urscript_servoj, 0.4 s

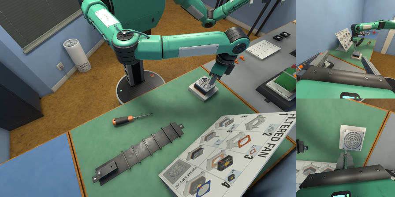R joints 89 3 -87 64 -92 92 -141, 671 66 133, -1 0 -100, -37 93 1, 8. L joints 24 46 28 99 -70 89 -53, 542 466 324, 52 -83 -18, -85 -48 -23, 110. Torso joints 614. Base. Camera 884 -405 630, -49 27 -83, 53 85 -4
servoj([1.5561, 0.0511, -1.5167, 1.1129, -1.5982, 1.6099, -2.4634]) # right
rq_move(237) # right
servoj([0.4108, 0.8089, 0.4957, 1.7351, -1.2170, 1.5619, -0.9274]) # left
rq_move(0) # left
set_torso([0.614])
set_base([0.000, 0.000, 0.0000])

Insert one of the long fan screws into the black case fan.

servoj([1.5521, -0.0963, -1.5314, 0.9752, -1.6055, 1.5914, -2.8456]) # right
rq_move(255) # right
servoj([0.4115, 0.8087, 0.4945, 1.7370, -1.2176, 1.5608, -0.9259]) # left
set_base([0.000, 0.000, 0.0003])
